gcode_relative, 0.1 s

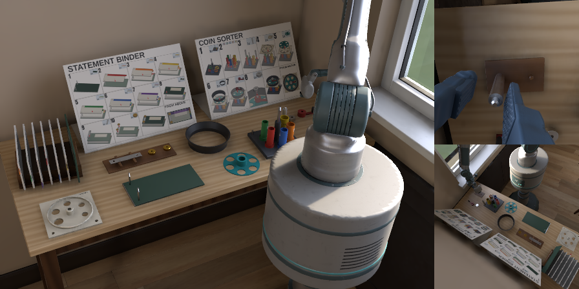R 455 -304 74, 0 0 -100, 25 97 0, 38. Base. Camera -826 689 1076, 74 -32 -59, -37 -93 3

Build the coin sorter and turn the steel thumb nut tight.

G91 G1 X-0.3 Y-1.1 Z-2.3 A0.0 B0.0 C0.0 S20.8
